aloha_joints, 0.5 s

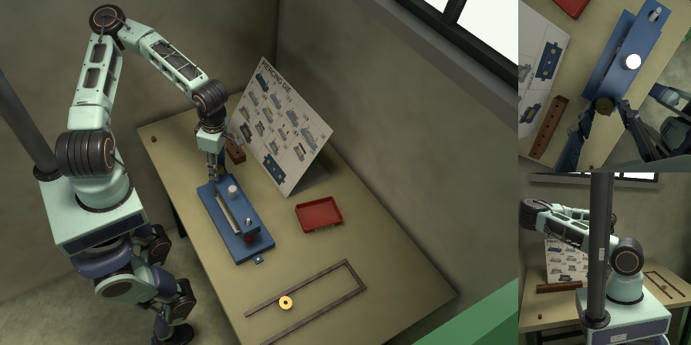R joints -65 74 -97 138 74 82 154, 342 -27 157, 0 0 -100, -73 -68 0, 47. Torso joints 414. Base. Camera 88 -711 1099, 30 52 -80, 88 -48 2
[-1.128, 1.283, -1.686, 2.403, 1.292, 1.432, 2.693, 0.34, 0.414, 0.000, 0.000, 0.000]

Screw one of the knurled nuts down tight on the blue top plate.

[-1.138, 1.171, -1.641, 2.403, 1.246, 1.324, 1.850, 0.34, 0.414, 0.000, 0.000, 0.000]
